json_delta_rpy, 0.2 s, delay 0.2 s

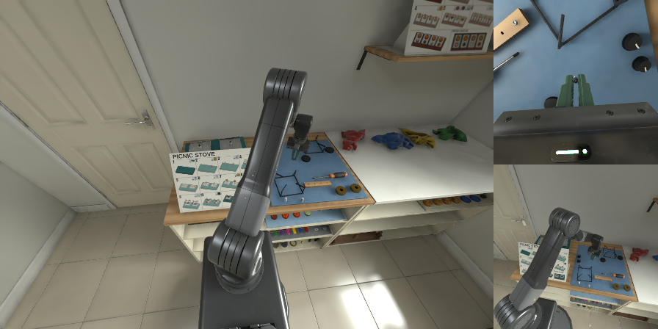R 555 -352 114, 0 -1 -100, 43 90 -1, 7. Base. Head -6 46. Camera -88 -11 759, 69 -7 -72, -11 -99 0

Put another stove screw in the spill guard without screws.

{"arm": {"position": {"x": 22.3, "y": 36.7, "z": 3.3}, "rotation": {"roll": -0.1, "pitch": 0.3, "yaw": 8.1}, "grip": 0.00}}
